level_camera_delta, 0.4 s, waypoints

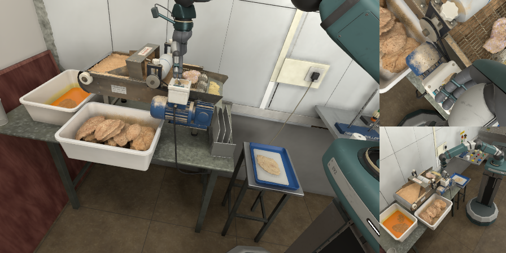R -12 288 678, 3 77 -64, 4 64 77, 30, tips 15 24 124, 21 69 125, 4 69 126. Base. Camera 1465, 7 60 79, 99 -12 0

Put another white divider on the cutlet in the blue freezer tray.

R502498500500499500498t500502500i500497500m501498500
